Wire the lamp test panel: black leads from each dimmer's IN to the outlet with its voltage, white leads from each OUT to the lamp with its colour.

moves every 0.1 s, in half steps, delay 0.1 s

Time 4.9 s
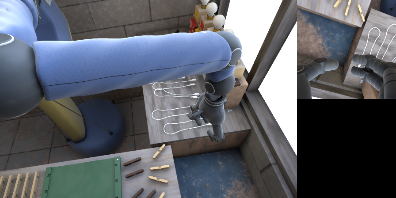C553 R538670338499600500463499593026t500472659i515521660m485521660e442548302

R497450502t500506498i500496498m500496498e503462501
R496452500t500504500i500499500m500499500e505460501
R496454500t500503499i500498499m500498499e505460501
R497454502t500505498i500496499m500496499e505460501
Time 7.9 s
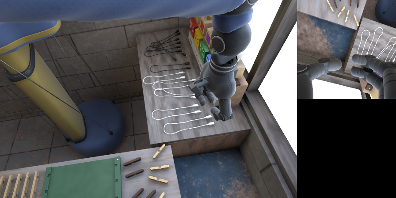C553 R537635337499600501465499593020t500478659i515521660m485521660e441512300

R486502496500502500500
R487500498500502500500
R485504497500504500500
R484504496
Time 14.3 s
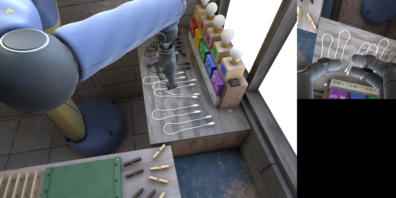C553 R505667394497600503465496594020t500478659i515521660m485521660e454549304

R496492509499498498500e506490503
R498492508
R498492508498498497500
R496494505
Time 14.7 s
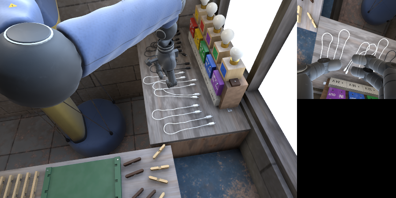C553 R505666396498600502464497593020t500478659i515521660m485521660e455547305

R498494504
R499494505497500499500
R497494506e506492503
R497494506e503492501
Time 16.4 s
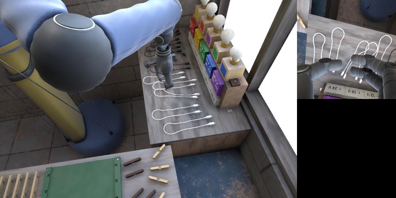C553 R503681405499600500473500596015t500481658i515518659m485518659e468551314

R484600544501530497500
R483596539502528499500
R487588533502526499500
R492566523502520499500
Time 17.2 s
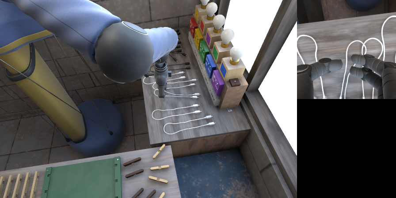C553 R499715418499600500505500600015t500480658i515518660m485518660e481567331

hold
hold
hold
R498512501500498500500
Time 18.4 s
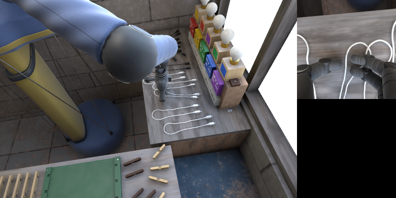C553 R499724419499600500501500600015t500480658i515518660m485518660e483571334

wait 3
R498500501
R498502501
R497504502
R496504500
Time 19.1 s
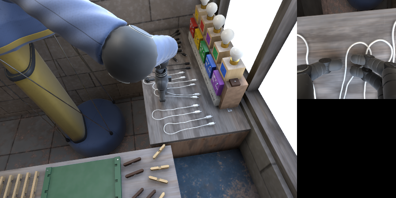C553 R499725419499600500501500600015t500480658i515518660m485518660e483571334

R497504499
R498502501
R498504501
R498504501
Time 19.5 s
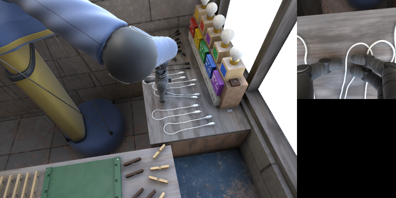C553 R499726419499600500501500600015t500480658i515518660m485518660e483572335

R498496501
hold
R498498501i500501500
hold
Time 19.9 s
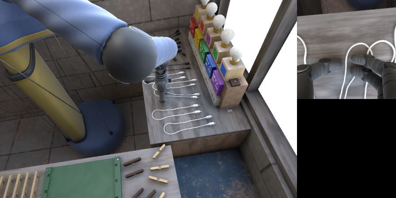C553 R499726419499600500501500600015t500480658i515518660m485518660e483572334

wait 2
Rt500501500
Rt500505500i500495500m500495500
hold
R497498499t500504500m500495500
Rt500503500i500495500m500495500
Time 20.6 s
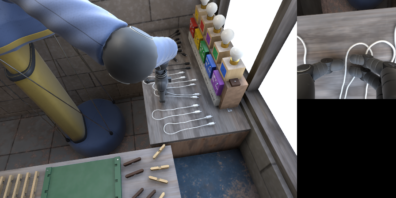C553 R499726419499600500501500600007t500485658i515514660m485514660e483572334

Rt500503500i500495500m500495500
Rt500503500i500495500m500495500
Rt500504500i500495500m500495500
Rt500504500i500495500m500495500
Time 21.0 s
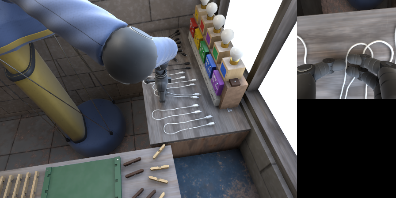C553 R499726418499600500501500600000t500488658i515510660m485509660e483572334

Rt500504500i500495500m500495500
Rt500504500i500495500m500495500
R498498501t500500499i500499499m500499499
Rt500508495i500494496m500493496
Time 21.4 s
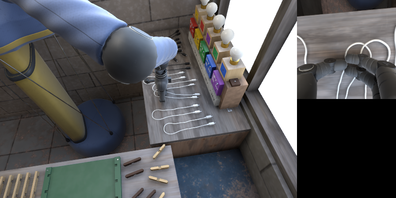C553 R499726418499600500501500600000t500490660i515506661m485506661e483572334

Rt500515490i500488492m500488492
Rt500519487i500485490m500485490
R496496500i500486491
R493490500i500486491
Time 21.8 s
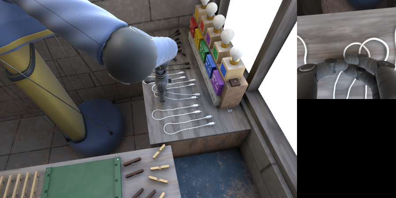C553 R499726418499600500501500600000t500492659i515505660m485505660e483572334

R489482497
R481476490499502498500
R469474483500504500500m500485490
R458476476500506500500
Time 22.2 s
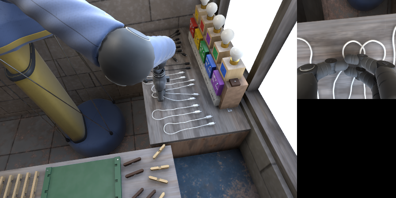C553 R496723417500600500502500600000t500492659i515505660m485505660e482571332

R448482470500508500500
R439490466500510500500
R438494464500510500500e465492463
R435498463500508500500e466490464
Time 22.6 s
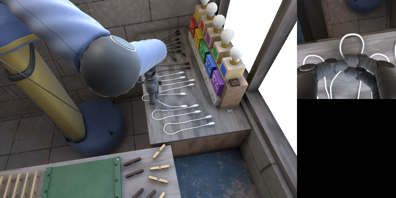C553 R483720409500600500509500600000t500492659i515505660m485505660e473568322

R434498466500510500500
R431498473500512500500
R430498478500512500500
R432496486500514500500
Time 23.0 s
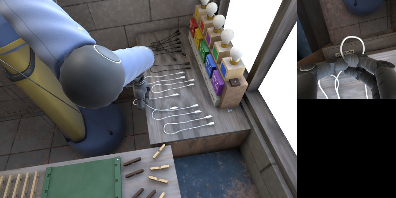C553 R471720403500600500516500599000t500492659i515505660m485505660e467568317

R431498496501516502500
R436498509500518500500
R443498521498520501500e508514509
R456498539498524501500e526518525
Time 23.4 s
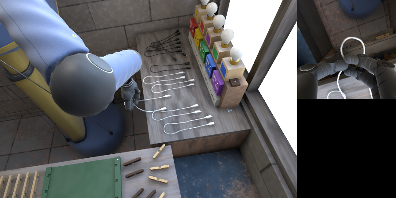C553 R457720403500600500529500596000t500492659i515505660m485505660e463569313

R469500550500524500500e533520534
R481504555500524500500
R489510553500520500500
R494516542500516500500
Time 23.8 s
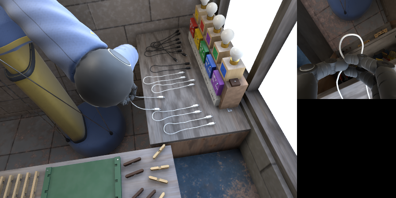C553 R452721415500600500547500588000t500492659i515504660m485505660e473576324

R498520529500510500500
R499518514
R499516505500502500500
hold
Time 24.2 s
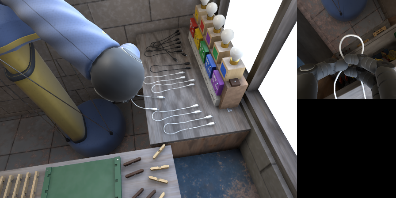C553 R452725419500600500551501586000t500492659i515504660m485505660e475580328

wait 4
R498498501
hold
R498498501
hold
hold
R499492510500506500500
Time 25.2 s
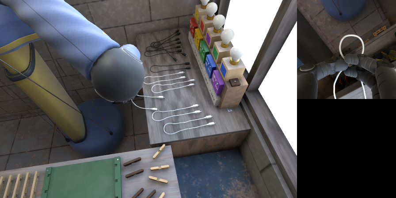C553 R452726419499600500551501586000t500492659i515504659m485505660e476580328

R503486521500512500500
R506476538500522500500
R510470550500528500500e529500534
R518472559500532500500e537500544
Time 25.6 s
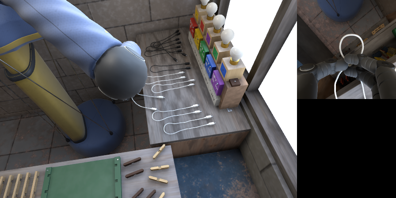C553 R453723424499600500561500579000t500492659i515504659m485505660e480581334

R526476561499536498500
R532484560499536498500
R538488561500534500500
R542494557500532500500
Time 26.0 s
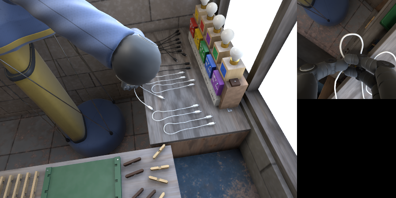C553 R460719436500600500579500561000t500492659i515504659m485505660e488583345

R547500549500530500500e525500539
R545506539500526500500
R543512531499522498500
R534518522499514498500
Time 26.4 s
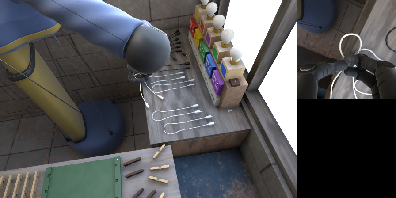C553 R469720445499600500589501545000t500492659i515504659m485505660e492583351

R524520514500508500500
R514518508
R506512503
hold
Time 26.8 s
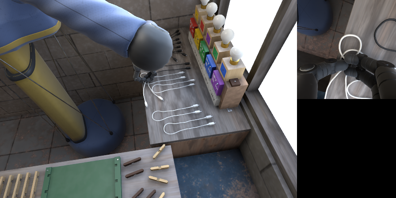C553 R475724449499600499593501538000t500492659i515504659m485505660e493586355

hold
hold
hold
hold
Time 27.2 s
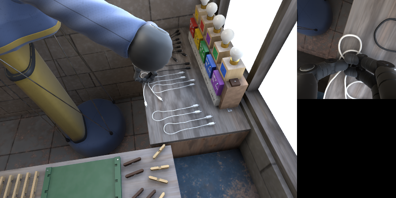C553 R475725449499600500593501538000t500492659i515504659m485505660e493586355

hold
hold
hold
hold
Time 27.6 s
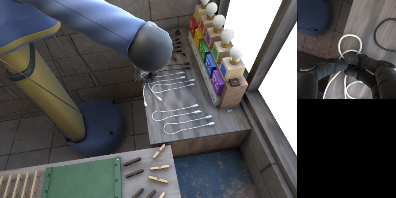C553 R475725449499600500592501538000t500492659i515504659m485505660e493586355

hold
hold
hold
hold
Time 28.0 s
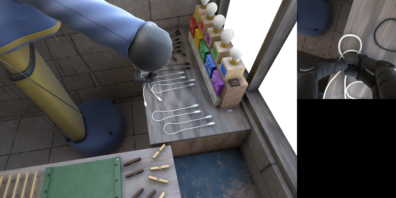C553 R475725449499600500592501538000t500492659i515504659m485505660e493586355

hold
hold
hold
R498498501500498500500
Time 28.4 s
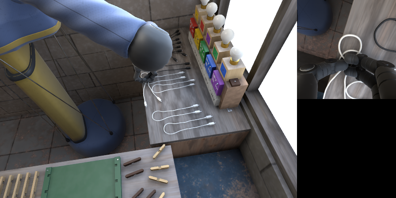C553 R475725449499600500592501538000t500492659i515504659m485505660e493586355

R502492503500490500500
R506486506500478500500
R509484511500462500500e509484508
R512488514500452500500e512482514
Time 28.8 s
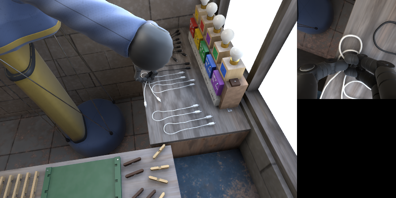C553 R476723449499600500587501549000t500492659i515504659m485505660e494584356

R516494516500450500500e512486514
R513500515500454500500e510494513
R508508509500470500500e505500509
R505512504499486498500
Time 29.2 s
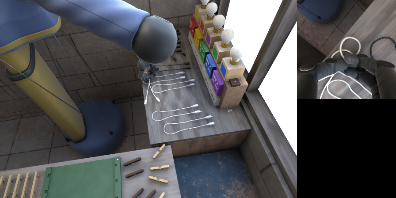C553 R480723452499600500566501576000t500492659i515504659m485505660e497583360

R501508502
hold
R499498503502500499500m500485491
hold
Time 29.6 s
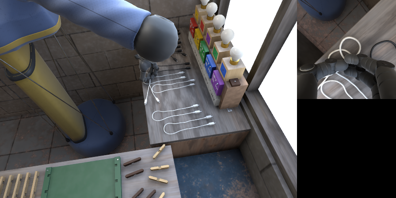C553 R480725452500600500563500578000t500492659i515504659m485505660e497583360

R497498502500500500500
Ri500486491
hold
R498498501t500510492i500493495m500492494
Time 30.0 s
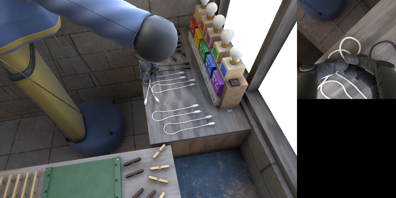C553 R480725453500600500563500578000t500492659i515504660m485505660e497583361

Rt500497497i500506498m500506498
Rt500487500i500515500m500515500
Rt500485501i500517501m500517501
Rt500487502i500516502m500516502
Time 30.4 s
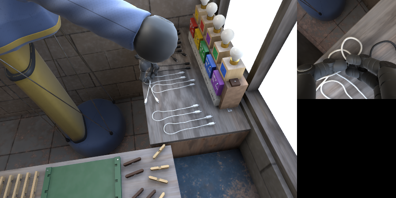C553 R480725453500600500563500578004t500486657i515512658m485512659e497583360

Rt500495501i500511502m500511501
Rt500499500i500508501
Ri500505501
Ri500503501m500501500
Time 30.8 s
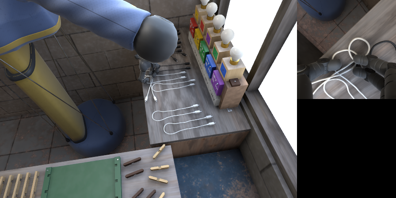C553 R480725453500600500563500578025t500477659i515524659m485525660e497583360

R498494501m500499500
R497480495i500500501m500498500
R496460486i500499501m500497500
R494432466500506500500i500497501m500497500
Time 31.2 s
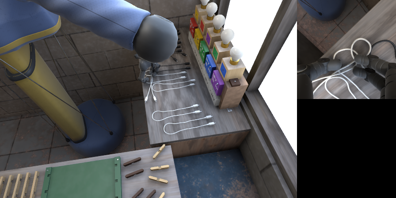C553 R480721451500600500563500578025t500477658i515526661m485524660e496581358

R491414448500516500500i500496500m500497500e475444429
R487412425500530500500i500496500m500497500e462436409
R489422412498544501500i500497500e447444396
R486440404498554501500i500497500e433458395
